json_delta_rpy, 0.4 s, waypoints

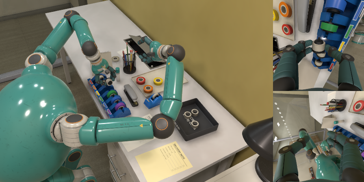R 542 -22 313, -10 91 -39, 3 -39 -92, 48, tips 0 -33 145, 12 32 146, -12 32 146. L 403 91 102, 32 -4 -95, -95 -9 -31, 31, tips 0 24 145, 12 -23 147, -12 -25 147. Base. Camera -22 -874 985, 39 62 -68, 85 -53 0

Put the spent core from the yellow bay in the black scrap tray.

{"right": {"position": {"x": 0.1, "y": 0.0, "z": 0.4}, "thumb": {"thumb_x": 0.0, "thumb_y": -0.3, "thumb_z": 0.0}, "index": {"index_x": 0.0, "index_y": 0.1, "index_z": 0.0}, "middle": {"middle_x": 0.0, "middle_y": 0.7, "middle_z": 0.1}}, "left": {"position": {"x": 26.0, "y": -9.3, "z": 35.6}, "rotation": {"roll": -11.9, "pitch": 9.9, "yaw": 32.4}, "grip": 0.13, "thumb": {"thumb_x": 0.0, "thumb_y": -18.6, "thumb_z": -6.6}, "index": {"index_x": 0.0, "index_y": 14.0, "index_z": -4.1}, "middle": {"middle_x": 0.0, "middle_y": 14.8, "middle_z": -4.0}}, "base": {"forward": 0.0, "left": -0.2, "turn_left": 0.0}}
